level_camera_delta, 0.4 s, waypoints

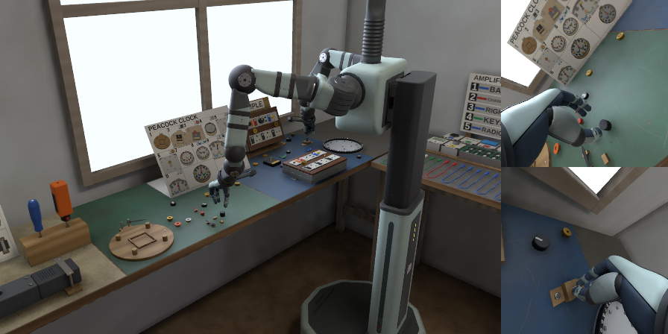R 273 770 2118, -1 100 0, 30 0 95, 0, tips 13 31 105, 13 47 106, 5 37 60, -8 34 53. L -121 746 1398, 0 100 0, 67 0 -74, 32, tips 13 -17 105, 20 -62 106, 5 -62 105, -8 -34 55. Base. Camera 800, -1 40 92, 100 2 0

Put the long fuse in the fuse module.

R499417497500499500500t500502500i500498500m500500500r500500500 L500500500500500500499t499500500i500500500m500500500r500500500 B500500500
